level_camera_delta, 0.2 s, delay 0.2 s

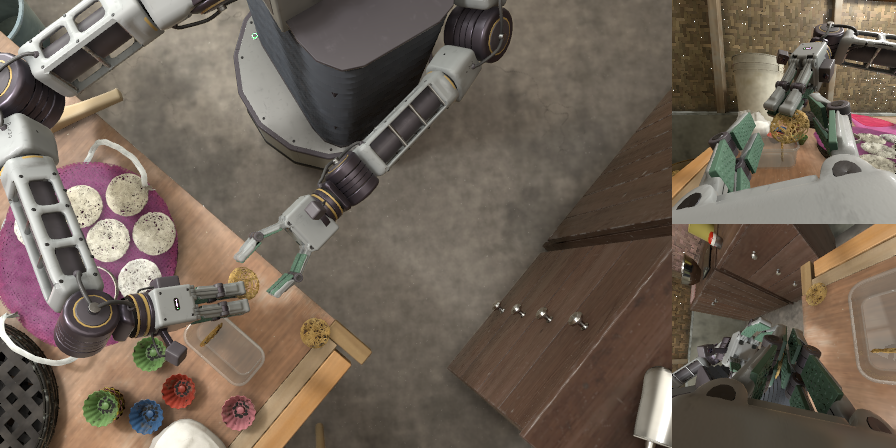R -169 902 -33, 75 65 12, -60 75 -27, 6. L -128 917 13, -67 -19 -72, -66 -30 69, 70. Camera 1061, 0 99 10, 100 0 0

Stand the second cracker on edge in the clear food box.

R490498484494519515498 L524513504504498489500
